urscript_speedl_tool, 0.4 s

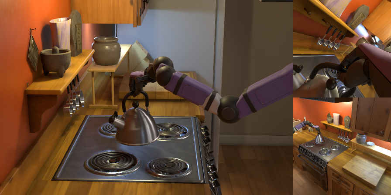R -51 542 1883, -20 93 31, -51 -37 78, 0, tips 15 45 121, 22 55 121, 5 48 121, -8 28 64, -17 31 57. Base. Camera 809, 0 28 96, 100 0 0

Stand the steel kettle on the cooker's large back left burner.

speedl(in_tool([0.185, -0.048, 0.032, 0.00, 0.07, -0.18]), a=5)
rq_move(255)
set_thumb([0.000, 0.000, 0.000])
set_index([0.000, 0.000, 0.000])
set_middle([0.000, 0.000, 0.000])
set_ring([0.000, 0.000, 0.000])
set_little([0.000, 0.000, 0.000])
set_base([0.000, 0.000, 0.000])
